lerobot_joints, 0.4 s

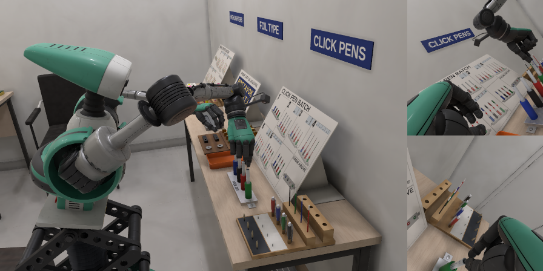R joints 142 12 -124 84 109 -107 146, 540 -122 943, -1 -5 -100, -3 -100 5, 0, tips 15 38 125, 16 53 126, 6 44 70, -10 41 63, -21 40 57. L joints 101 96 -93 130 152 -13 -63, 503 195 939, 44 -52 -74, -56 48 -67, 8, tips 15 -35 125, 21 -58 125, 4 -59 126, -12 -59 122, -28 -61 110. Torso joints 141. Base. Camera 301 -1034 1446, 11 91 -40, 98 -16 -8
{"right_j1.pos": 142.4, "right_j2.pos": 11.7, "right_j3.pos": -124.4, "right_j4.pos": 84.2, "right_j5.pos": 109.2, "right_j6.pos": -107.1, "right_j7.pos": 146.1, "right_grip.pos": 0, "right_thumb_x.pos": 15.0, "right_thumb_y.pos": 38.4, "right_thumb_z.pos": 124.9, "right_index_x.pos": 16.2, "right_index_y.pos": 53.4, "right_index_z.pos": 126.1, "right_middle_x.pos": 6.0, "right_middle_y.pos": 43.5, "right_middle_z.pos": 70.5, "right_ring_x.pos": -9.6, "right_ring_y.pos": 41.0, "right_ring_z.pos": 62.6, "right_little_x.pos": -21.0, "right_little_y.pos": 40.1, "right_little_z.pos": 57.0, "left_j1.pos": 101.1, "left_j2.pos": 96.3, "left_j3.pos": -92.7, "left_j4.pos": 130.1, "left_j5.pos": 152.0, "left_j6.pos": -12.7, "left_j7.pos": -63.3, "left_grip.pos": 9, "left_thumb_x.pos": 15.4, "left_thumb_y.pos": -35.2, "left_thumb_z.pos": 124.6, "left_index_x.pos": 21.0, "left_index_y.pos": -58.5, "left_index_z.pos": 125.3, "left_middle_x.pos": 4.1, "left_middle_y.pos": -58.6, "left_middle_z.pos": 125.5, "left_ring_x.pos": -12.5, "left_ring_y.pos": -59.1, "left_ring_z.pos": 121.8, "left_little_x.pos": -27.6, "left_little_y.pos": -60.9, "left_little_z.pos": 109.5, "t1.pos": 141.4, "forward.pos": 0.0, "left.pos": 0.0, "turn_left.pos": 0.0}

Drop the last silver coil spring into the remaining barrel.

{"right_j1.pos": 141.7, "right_j2.pos": 11.8, "right_j3.pos": -124.6, "right_j4.pos": 84.7, "right_j5.pos": 108.8, "right_j6.pos": -106.5, "right_j7.pos": 146.8, "right_grip.pos": 0, "right_thumb_x.pos": 15.1, "right_thumb_y.pos": 43.9, "right_thumb_z.pos": 124.0, "right_index_x.pos": 16.7, "right_index_y.pos": 49.0, "right_index_z.pos": 125.0, "right_middle_x.pos": 5.9, "right_middle_y.pos": 43.5, "right_middle_z.pos": 70.3, "right_ring_x.pos": -9.7, "right_ring_y.pos": 41.2, "right_ring_z.pos": 62.5, "right_little_x.pos": -21.1, "right_little_y.pos": 39.9, "right_little_z.pos": 57.5, "left_j1.pos": 101.1, "left_j2.pos": 96.4, "left_j3.pos": -92.7, "left_j4.pos": 130.1, "left_j5.pos": 152.0, "left_j6.pos": -12.7, "left_j7.pos": -63.3, "left_grip.pos": 9, "left_thumb_x.pos": 15.3, "left_thumb_y.pos": -34.8, "left_thumb_z.pos": 124.6, "left_index_x.pos": 21.0, "left_index_y.pos": -58.0, "left_index_z.pos": 125.9, "left_middle_x.pos": 4.1, "left_middle_y.pos": -58.9, "left_middle_z.pos": 125.5, "left_ring_x.pos": -12.5, "left_ring_y.pos": -59.0, "left_ring_z.pos": 121.8, "left_little_x.pos": -27.6, "left_little_y.pos": -60.9, "left_little_z.pos": 109.5, "t1.pos": 141.4, "forward.pos": 0.0, "left.pos": 0.0, "turn_left.pos": 0.0}
